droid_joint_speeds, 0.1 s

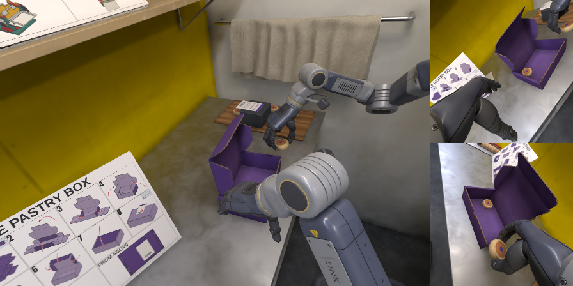R joints 54 48 -72 106 55 -81 -7, 463 -148 121, -5 -4 -100, 72 69 -7, 43, tips 15 15 125, 23 73 126, 6 73 125, -10 42 59, -22 41 53. L joints 61 40 -55 126 45 -102 9, 416 218 194, 0 0 -100, -95 32 0, 96, tips 15 12 123, 21 -106 124, 4 -106 125, -13 -107 122, -28 -104 102. Torso joints 637. Base. Camera 295 493 640, 45 -65 -61, -87 -49 -12

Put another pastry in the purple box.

[-0.46, -0.17, -0.15, 0.11, -0.63, 0.27, 0.67, 0.72, 0.000, 0.000, 0.000, 0.000, 0.000, 0.000, 0.000, 0.000, 0.000, 0.000, 0.000, 0.000, 0.000, 0.000, 0.000, 0.00, 0.00, 0.00, 0.01, 0.00, 0.00, 0.00, 0.00, 0.000, 0.000, 0.000, 0.000, 0.000, 0.000, 0.000, 0.000, 0.000, 0.000, 0.000, 0.000, 0.000, 0.000, 0.000, 0.001, 0.000, 0.000, 0.00]
